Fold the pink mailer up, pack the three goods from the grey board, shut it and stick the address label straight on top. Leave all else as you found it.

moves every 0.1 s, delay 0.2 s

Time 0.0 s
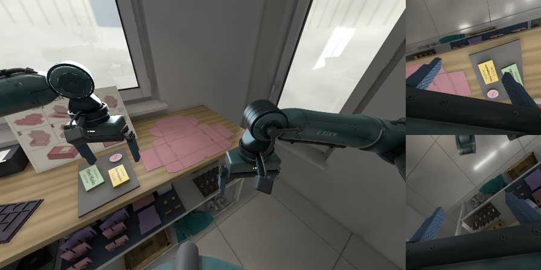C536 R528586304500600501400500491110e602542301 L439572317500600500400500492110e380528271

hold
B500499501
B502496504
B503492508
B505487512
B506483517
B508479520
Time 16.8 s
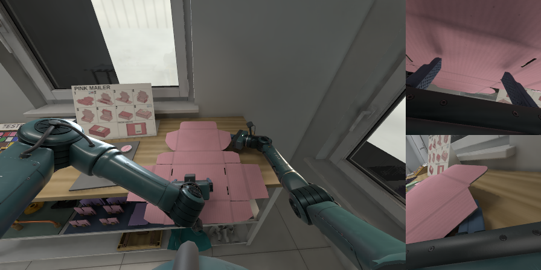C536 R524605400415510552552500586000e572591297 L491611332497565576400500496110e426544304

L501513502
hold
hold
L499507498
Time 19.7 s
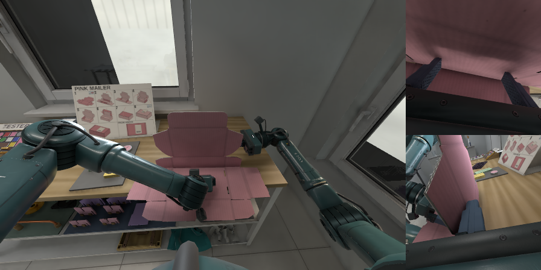C536 R520586362400507498498500600000e584594290 L493615335498576565400500497110e424543303

R520521548500520495500 L497498510468500499500
R518530510499503487500 L499499512471500498500
R515534481497490481500 L501504508478500498500
R513536469496484479500 L500510504
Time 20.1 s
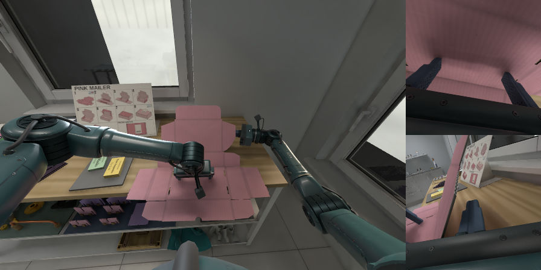C536 R526593384404509528528499596000e582591293 L492614338499597524400499497110e423541303

R513536468497483479500 L500511501
R513537468497482478500 L499509500500500500500
R511531475497485482500
R505515488498492491500
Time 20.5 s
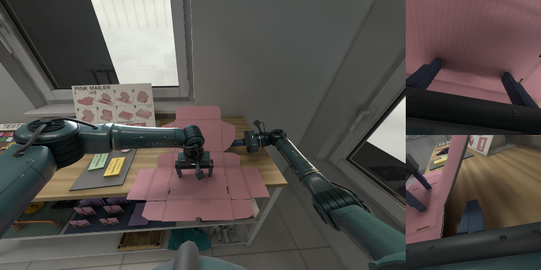C536 R531607373407536508507498600000e588588294 L492616340499599514400500497110e425544304

hold
R500501500
hold
R501502496
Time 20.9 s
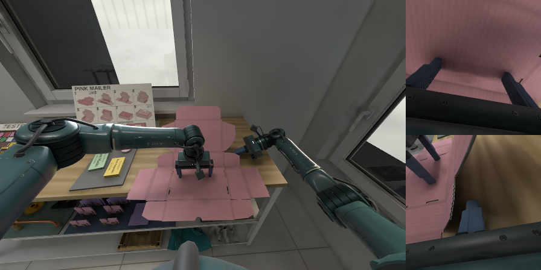C536 R533612368412547497497500600000e588586294 L492616339499599514400500497110e425544304

R504503487500501500500
R507500478e517513478
R508491473
R503482471
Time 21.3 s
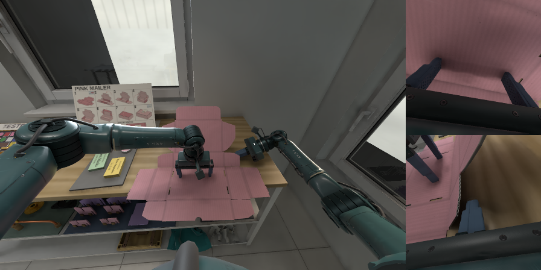C536 R534612361412547498498500600000e592590289 L492616339499599514400500497110e425544304

R496479472
R485481477
R474485486
R466492494
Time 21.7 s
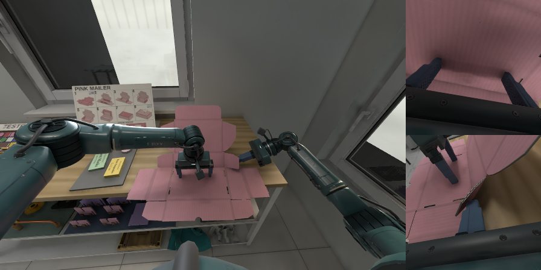C536 R531604350412547499498499600000e600592280 L492616339499599514400500497110e425544304

R464499502
R467504506
R474508509
R487505505
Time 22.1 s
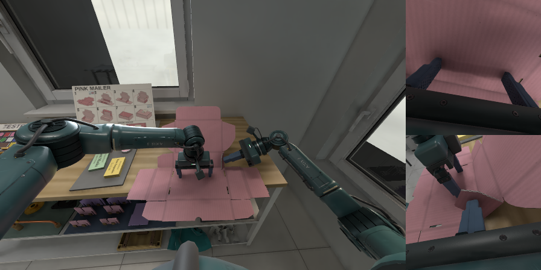C536 R517604351412547498498500600000e595593283 L492616339499599514400500497110e425544304

R505497497
R523491492
R538491494
R544494490500503501500
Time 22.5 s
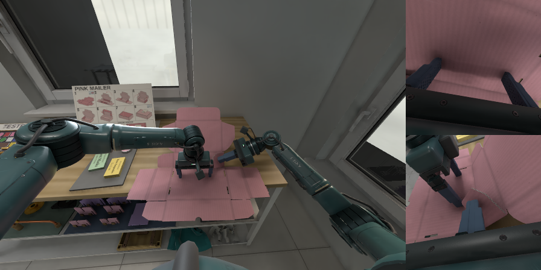C536 R520603350412547498498500600000e596593283 L492616339499599514400500497110e425544304

R545499476500508503500e535502456
R536503462500512505500e541500438
R520504455501514506500e538494433
R507502453501513506500
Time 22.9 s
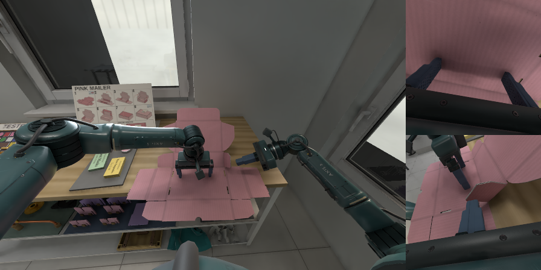C536 R538602338410543510511499599000e610592266 L492616339499599513400500497110e425544304

R500502452500512506500
R496502453500511505500e508498436
R493504451501512506500e487514427
R492507448502513507500e474516417
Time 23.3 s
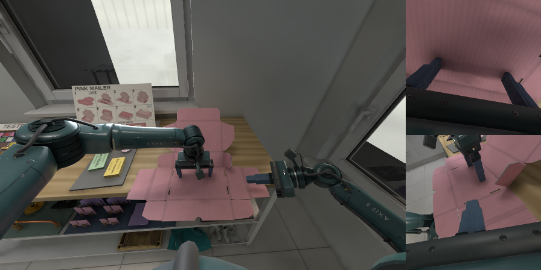C536 R538602318410535527529499596000e619588238 L492616339499599514400500497110e425544304

R489510446503514510500e462509410
R484515447505514514500e443504406
R480526456507515515500
R476541473508516514500
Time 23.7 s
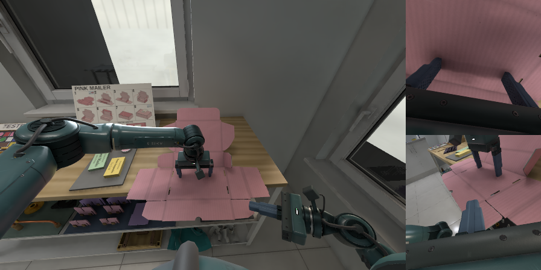C536 R532607295414517548548500587000e603593201 L492616339499599514400500497110e425544304

R474545490507515511500
R474534502505513507500e444513488
R473517518503512503500e463514503
R469504538501513501500
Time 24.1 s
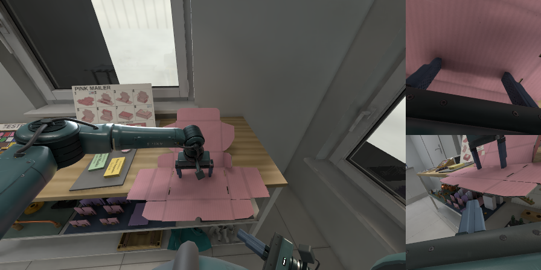C536 R522622292425501566566500575000e572597185 L492616339499599514400500497110e425544304

R472497541500511500500
R485497524499506500500
R497500507
hold
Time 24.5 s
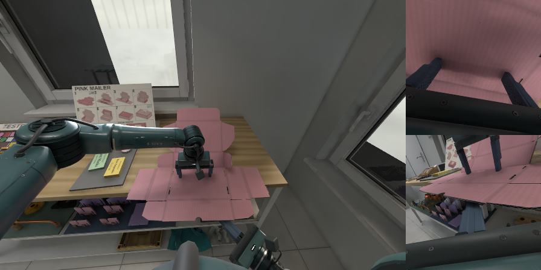C536 R513621305434499575575500566000e563605191 L492616339499599513400500497110e425544304

R500500500
R500494499
R500482498498498498500
R500472500497497497500
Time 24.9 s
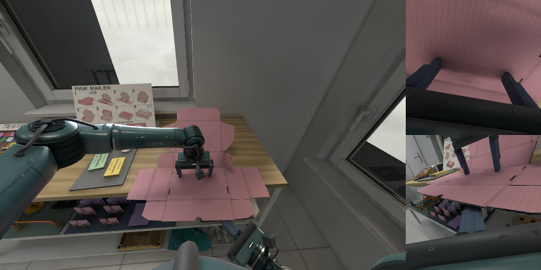C536 R513621304434500575575500566000e563604191 L492616339499599514400500497110e425544304

R500467505497496497500e530502512
R498465513496496496500e504511516
R497472522493497493500e477522524
R497480528489498489500e465530537
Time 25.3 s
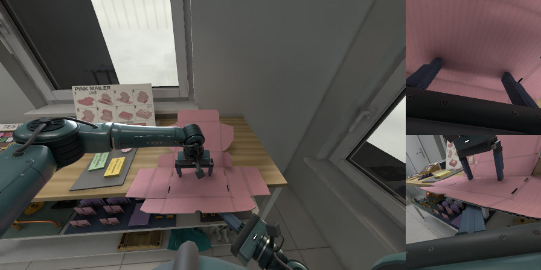C536 R513609306430508571571500570000e573605195 L492615340499599514400499497110e425543304

R497490532484497484500e465534558
R498498533480498480500e474532578
R499506530480499480500e484523580
R499512524483499482500e492512569
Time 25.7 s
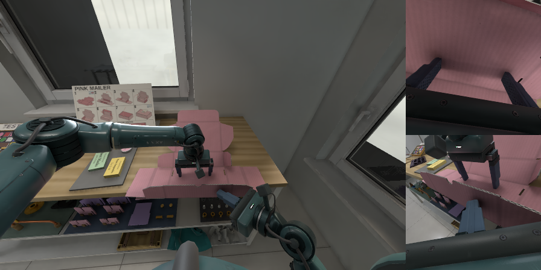C536 R512604317433539563569500573000e561618217 L492615340499599514400500496110e425543304

R499517518486498485500e496505552
R500518513489498488500
R500516508492498492500
R500514505495499495500
